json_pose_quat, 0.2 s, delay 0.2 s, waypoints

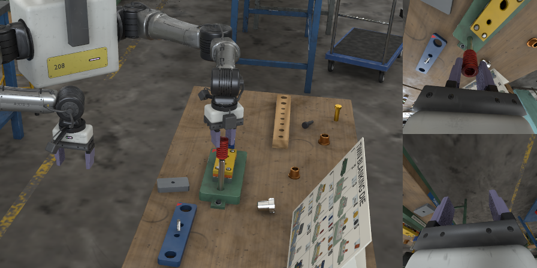R 494 -192 136, -1 0 -100, -68 -73 0, 72. L 685 161 192, 0 1 -100, 21 98 1, 31. Base. Camera 1833 -696 1003, -72 49 -49, 55 83 3
{"right": {"position": [0.494, -0.192, 0.136], "rotation": [0.001, 0.930, -0.367, -0.002], "gripper": 0.072}, "left": {"position": [0.685, 0.161, 0.192], "rotation": [0.002, -0.106, -0.994, -0.004], "gripper": 0.031}, "base": [0.000, 0.000, 0.000]}

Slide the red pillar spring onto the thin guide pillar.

{"left": {"position": [0.684, 0.163, 0.181], "rotation": [0.001, -0.105, -0.994, 0.000], "gripper": 0.000}}
